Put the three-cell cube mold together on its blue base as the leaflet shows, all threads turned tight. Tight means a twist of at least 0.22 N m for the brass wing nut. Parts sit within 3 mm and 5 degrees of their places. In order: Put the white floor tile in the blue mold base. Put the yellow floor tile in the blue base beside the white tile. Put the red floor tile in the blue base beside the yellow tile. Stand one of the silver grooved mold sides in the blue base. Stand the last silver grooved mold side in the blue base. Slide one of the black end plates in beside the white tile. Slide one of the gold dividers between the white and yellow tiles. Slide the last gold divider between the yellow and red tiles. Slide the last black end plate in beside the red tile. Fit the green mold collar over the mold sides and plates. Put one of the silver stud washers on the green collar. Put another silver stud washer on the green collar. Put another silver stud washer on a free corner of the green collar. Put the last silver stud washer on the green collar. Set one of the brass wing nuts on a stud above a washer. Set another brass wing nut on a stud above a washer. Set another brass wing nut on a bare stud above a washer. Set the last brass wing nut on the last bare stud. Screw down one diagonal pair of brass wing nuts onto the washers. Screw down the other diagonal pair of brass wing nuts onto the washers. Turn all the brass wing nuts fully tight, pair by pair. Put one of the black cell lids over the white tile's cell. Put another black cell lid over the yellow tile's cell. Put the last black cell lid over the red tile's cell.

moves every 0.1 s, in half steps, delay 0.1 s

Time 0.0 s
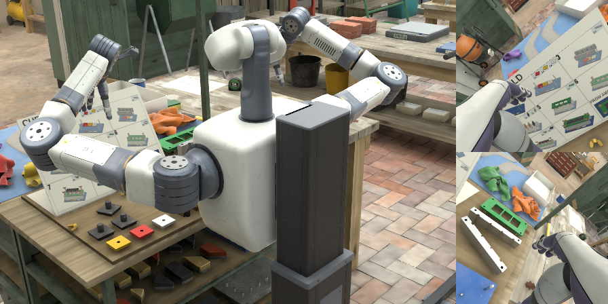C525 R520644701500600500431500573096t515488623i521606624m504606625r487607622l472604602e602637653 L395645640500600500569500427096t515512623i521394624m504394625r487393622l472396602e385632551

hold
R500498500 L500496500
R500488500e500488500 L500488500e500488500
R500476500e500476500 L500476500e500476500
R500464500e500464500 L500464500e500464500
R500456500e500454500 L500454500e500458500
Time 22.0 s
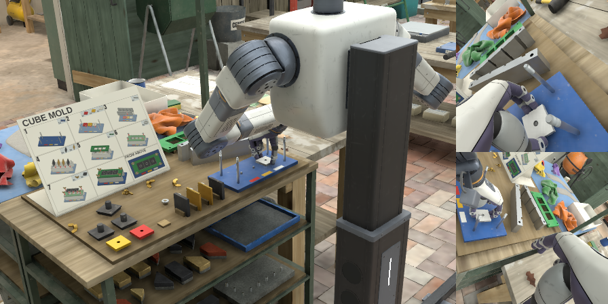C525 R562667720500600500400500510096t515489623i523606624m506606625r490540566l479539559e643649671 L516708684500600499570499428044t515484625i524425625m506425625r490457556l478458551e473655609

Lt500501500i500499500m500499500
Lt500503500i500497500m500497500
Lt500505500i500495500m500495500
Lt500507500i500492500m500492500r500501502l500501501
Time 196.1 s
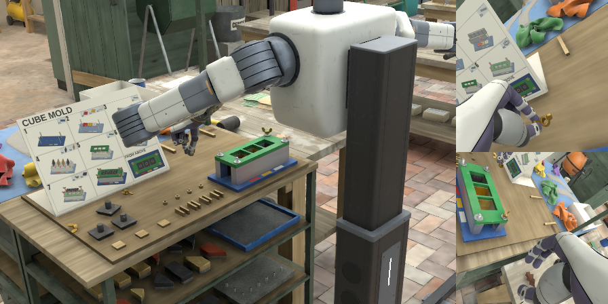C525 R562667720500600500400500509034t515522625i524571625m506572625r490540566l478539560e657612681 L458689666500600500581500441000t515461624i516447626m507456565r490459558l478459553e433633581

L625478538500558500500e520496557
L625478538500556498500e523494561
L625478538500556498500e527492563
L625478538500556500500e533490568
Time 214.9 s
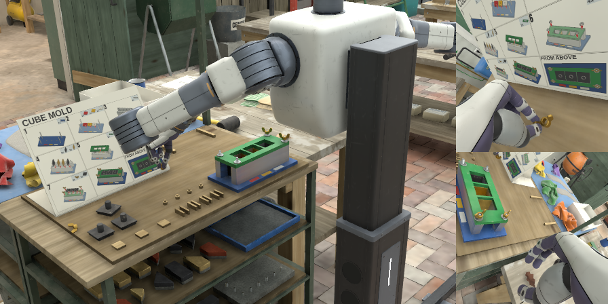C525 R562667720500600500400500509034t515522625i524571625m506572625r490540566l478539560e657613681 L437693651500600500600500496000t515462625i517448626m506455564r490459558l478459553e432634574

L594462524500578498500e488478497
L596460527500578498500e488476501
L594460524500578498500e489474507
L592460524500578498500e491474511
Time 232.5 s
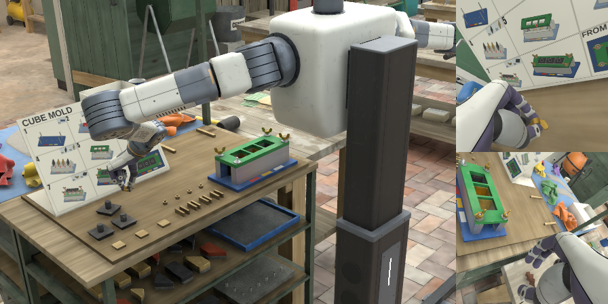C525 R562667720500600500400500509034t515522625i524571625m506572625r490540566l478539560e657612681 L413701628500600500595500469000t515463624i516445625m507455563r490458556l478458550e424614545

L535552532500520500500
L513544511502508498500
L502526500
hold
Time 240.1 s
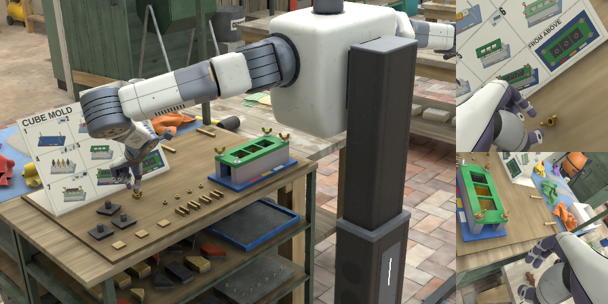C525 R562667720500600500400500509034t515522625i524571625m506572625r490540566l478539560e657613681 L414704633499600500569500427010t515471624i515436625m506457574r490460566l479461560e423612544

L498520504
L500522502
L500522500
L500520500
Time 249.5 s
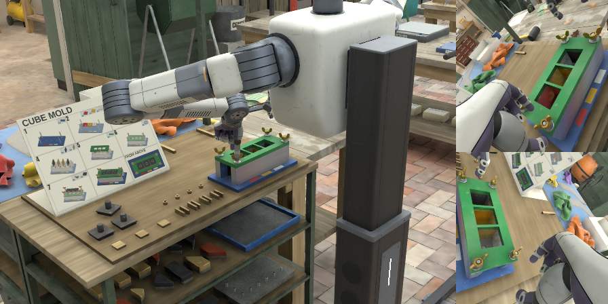C525 R529678705501600500400501503030t515516624i515577626m506544575r490540566l478539560e620580712 L492683648501600504517504402029t515484625i515423625m506457572r490459563l479462557e426618579

R442520476500498502500e387466520 L508496505494532501500r500500502
R464514484500498502500i500502500e424474510 L504502502496520500500r500500502l500500501
R485506492e468492502 Ll500499501
hold
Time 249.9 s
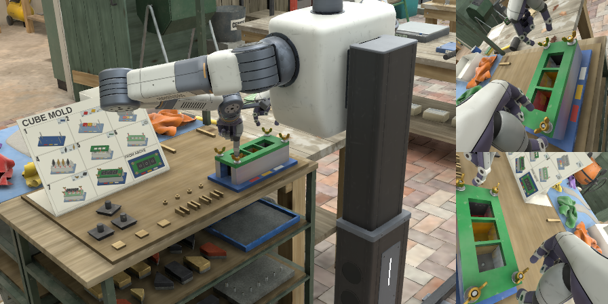C525 R519682700500600500400500501029t515516624i515577625m506544574r490540566l479539560e599575717 L493682649500600500498500400029t515484625i515423625m506457574r490460566l479462558e425611580

hold
hold
hold
hold
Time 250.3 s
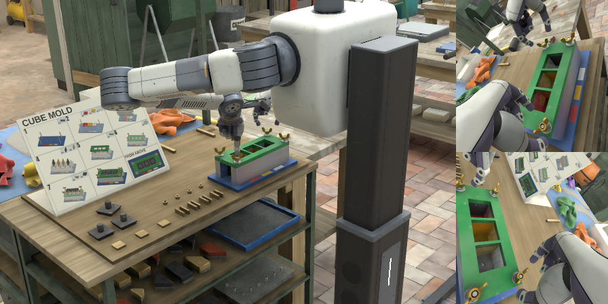C525 R519682700500600500400500501029t515516624i515577625m506544574r490540566l479539560e599575717 L494682649500600499498499400029t515484625i515423625m506457574r490460566l478461559e425611581

R498500500 L496500500
hold
hold
L500502500
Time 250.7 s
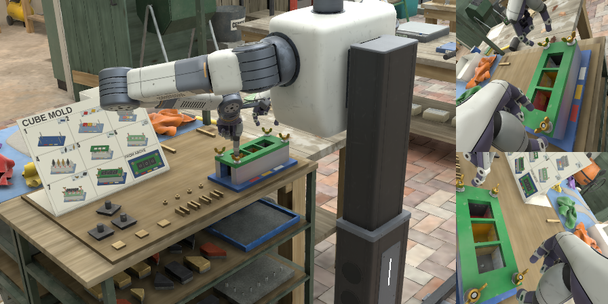C525 R519682700500600500400500501029t515516624i515577625m506544574r490540566l479539560e599575717 L493682649501600500498500400029t515484625i515423625m506457574r490460566l478461559e425611580

R498500500
hold
R502500496 L503502494
R515498490 L508506479
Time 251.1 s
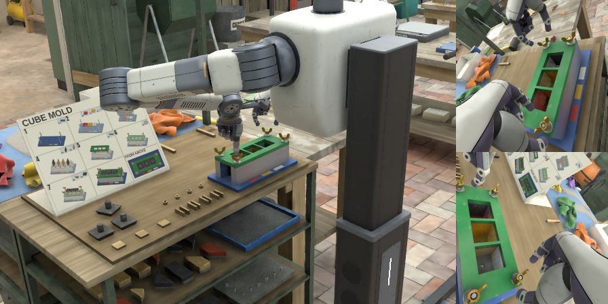C525 R518682700500600500400500501029t515516624i515577625m506544574r490540566l479539560e599575717 L493682649501600500498500400029t515484625i515423625m506457574r490460566l478461559e425611580

R522500484 L511514471502500502500
R522510484e508502499 L508526479
R515520490e484496500 L505532491
R507526495e462490502 L509522493
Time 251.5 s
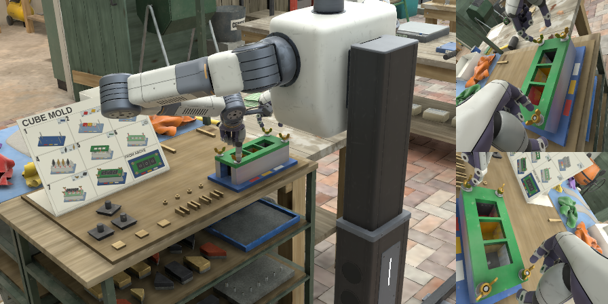C525 R522683697500600500400500501029t515516624i515577625m506544574r490540566l479539560e602576716 L495686645499600500498500400029t515484625i515423625m506457574r490460566l478461559e425614578

R500524504e458488501 L513508489
R495514511 L514500483
R496504520 L509500477
R502500522 L505500472i501503500
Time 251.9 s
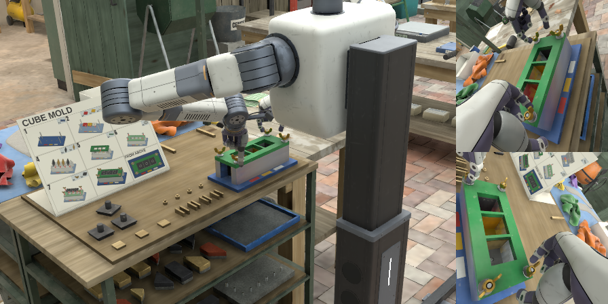C525 R522687699500600500400500501029t515516624i515577625m506544574r490540566l479539560e595574717 L497688642499600501499501400031t515484625i514419625m506457574r490460566l478461559e426618578

R508500521 L497500473i501505500
R514500522500502500500i499500500 L489500477i501507500e492488477
R518500518 L482500482i501508500
R521500512 L477502489i500508499
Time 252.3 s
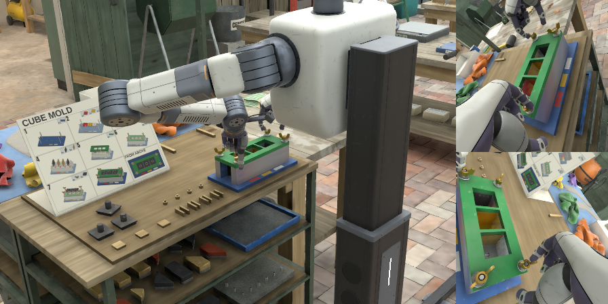C525 R524687702500600500400500501030t515516624i516579625m506544574r490540566l479539560e596574717 L496687638500600501498501400031t515484625i515419626m506457574r490460566l478461559e425617574

R524500505i499497500 L474502497i500507499
R525500497 L473500505i499504499
R523502489i500494500 L475500511
R518502482 L478500520i499499500
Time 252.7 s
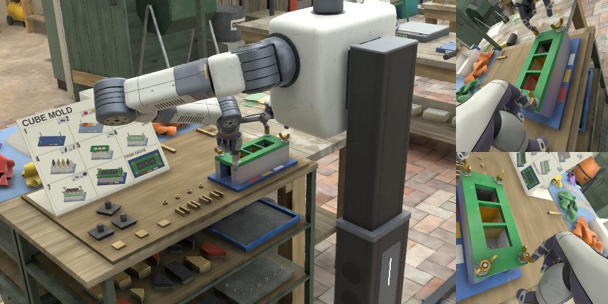C525 R528687703500600500400500502032t515516624i514582626m506544574r490540566l479539560e601574716 L492687637500600500498500400027t515484625i516428625m506457574r490460566l478461559e424615570

R513502477i501492500 L483500522i498497501
R507502475i502491500 L491500527i498495501
R499502470i503491500 L499502526i498493501
R491500471m500500501 L506502523i498491501
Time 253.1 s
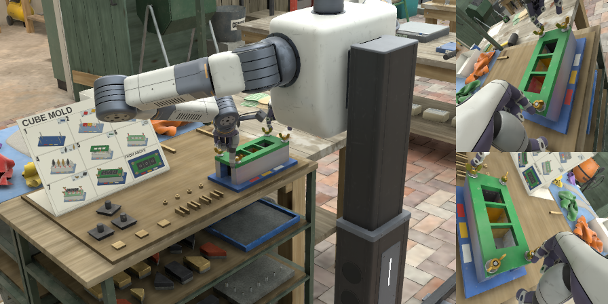C525 R530687700500600500400500503029t515516624i514577626m506544574r490540566l479539560e603575716 L490687642500600500498500400025t515484625i516431625m506457574r490460566l478461559e423613571

R483500476 L512502521i498489501
R477502485i501501500 L520502516i499487501e508504533
R476502495i500504500 L527502509i500489500
R477502504i500506500e466494502 L528500501i501493500
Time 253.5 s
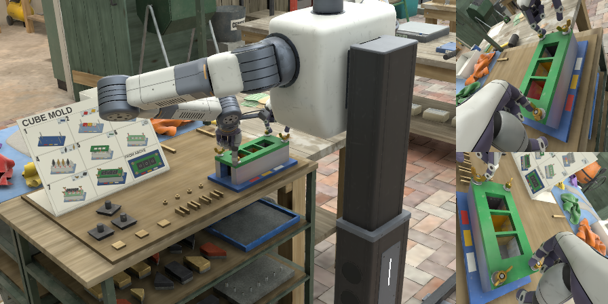C525 R526687696500600500400500502025t515516624i516570625m506543574r490540566l479539560e600575716 L492688644500600500499500400030t515484625i513421626m506457574r490460566l478461559e425615576

R479502510i500507500 L525500491i501497500
R480500516i499508500 L518500482i502501500
R484500520i499509501 L510500479i501505500
R491500525 L502500478i501507500
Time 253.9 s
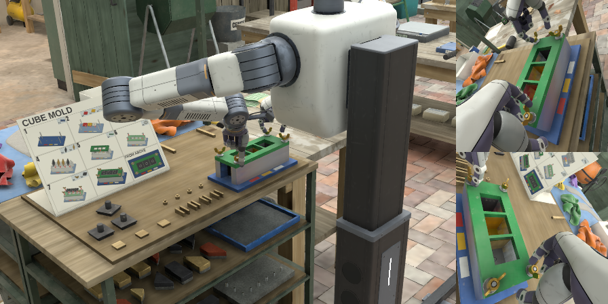C525 R523687697500600500400500502028t515516624i516574625m506544575r490540566l479539560e595574717 L497688643500600500498500400033t515484625i515416626m506457574r490460566l478461559e426617579

R501500526i499506500 L498500478i500505500
R509500527i498504500 L490502479
R516502522 L486502482i500502500
R520502516i498500500 L481500488
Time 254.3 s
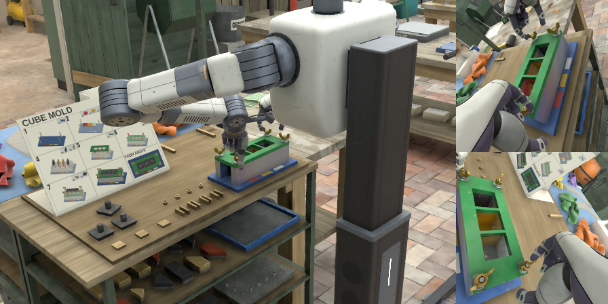C525 R523687702500600500400500502031t515516624i515582625m506544575r490540566l479539560e595574717 L496688638500600500498500400030t515484625i515422626m506457574r490460566l478461559e425617575

R523502509i499498500 L477500493
R524500501i499496500 L476500501
R525500493i500494500 L477500510
R522500486i501493500 L478500518
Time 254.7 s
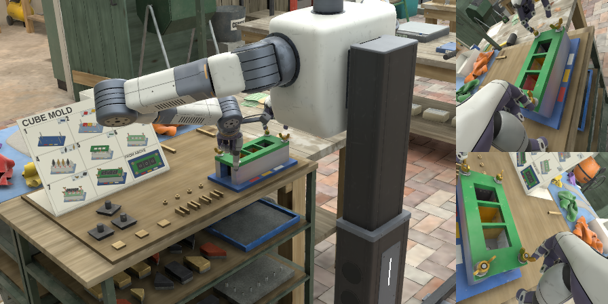C525 R527687703500600500400500502033t515516624i514584625m506544575r490540566l479539560e600574716 L492688637500600500498500400029t515484625i516423626m506457574r490460566l478461559e424615570

R514502479i501491500 L481500522i498500500e497486510
R509502475i502490500 L487502525i498498500e500488520
R503502472i502490499 L493502527i497495500e501492524
R496502467i503490499 L501502526i497493500e505502527
